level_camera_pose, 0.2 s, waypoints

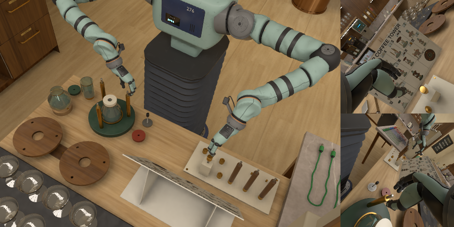R -103 910 819, 0 100 0, 74 0 -67, 33, tips 13 17 105, 18 62 105, 4 62 106. L 232 884 542, 0 100 0, 69 0 73, 30, tips 10 -18 104, 17 -61 106, 3 -61 105. Base. Camera 1115, 6 79 61, 100 -8 0
R474727455500600500574500433033t500500500i500500500m500500500 L558721385500600500569500573030t500500500i500500500m500500500 B500500500

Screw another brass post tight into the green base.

R474729455499600501593501464033 Lm501500501
